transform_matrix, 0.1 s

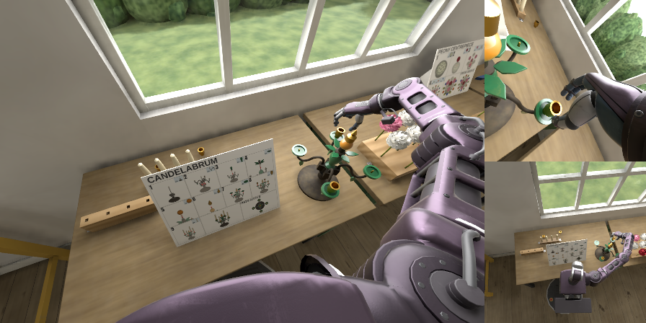R 529 -491 231, 4 -5 -100, 74 67 -1, 40, tips 13 13 104, 20 66 105, 5 66 105, -8 34 54, -18 32 50. Base. Camera 122 -18 697, 56 -11 -82, -19 -98 0
matrix: -0.671 0.740 0.040 0.529 0.739 0.672 -0.052 -0.491 -0.065 -0.005 -0.998 0.231; gripper: 0.040; thumb: 0.013 0.013 0.104; index: 0.020 0.066 0.105; middle: 0.005 0.066 0.105; ring: -0.008 0.034 0.054; little: -0.018 0.032 0.050
base: 0.000 0.000 0.000

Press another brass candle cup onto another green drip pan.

matrix: -0.671 0.740 0.040 0.528 0.738 0.672 -0.052 -0.487 -0.066 -0.005 -0.998 0.234; gripper: 0.044; thumb: 0.013 0.010 0.104; index: 0.020 0.068 0.105; middle: 0.005 0.069 0.105; ring: -0.008 0.034 0.056; little: -0.018 0.032 0.049
